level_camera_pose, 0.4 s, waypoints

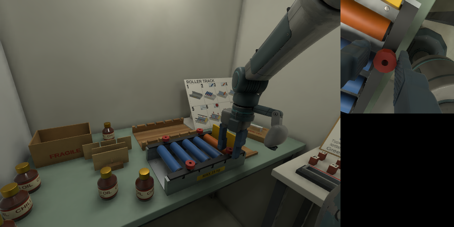R 228 303 442, 0 100 1, 61 0 -79, 38. Base. Camera 377, 1 34 94, 100 -3 0
R557576360500600501561500421038 B500500500

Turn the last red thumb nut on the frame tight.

R558576362500600501588500453018
